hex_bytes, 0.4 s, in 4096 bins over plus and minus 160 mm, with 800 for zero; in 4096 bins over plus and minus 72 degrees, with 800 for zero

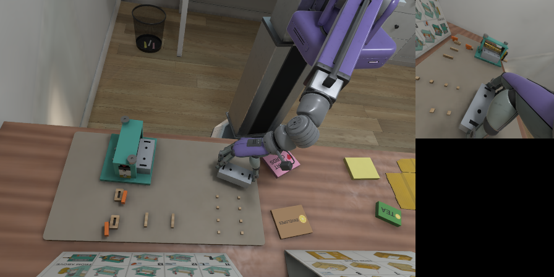R 212 711 399, -7 97 -21, -95 0 30, 93, tips 15 -8 122, 21 102 120, 3 100 123, -13 93 119, -28 93 103. Base. Camera 766, 14 81 58, 98 -18 0

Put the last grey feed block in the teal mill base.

8067FF7E88008008002618008008008008008008008008008008008008008008007FE7FB800
